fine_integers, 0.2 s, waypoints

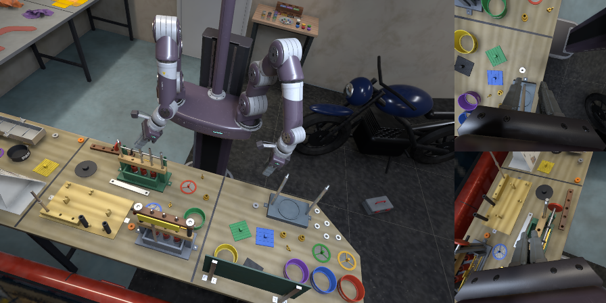R 332 -226 248, 30 -50 -81, -86 -51 0, 8. L 287 321 273, -1 -17 -99, -100 -1 1, 36. Base. Camera 976 208 1132, -64 -6 -77, -25 96 13
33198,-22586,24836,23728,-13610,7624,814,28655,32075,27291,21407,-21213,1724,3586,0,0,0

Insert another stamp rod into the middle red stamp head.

33166,-22739,21989,23751,-13668,7480,20,28612,32089,27293,21405,-21211,1713,3586,-22,-18,0
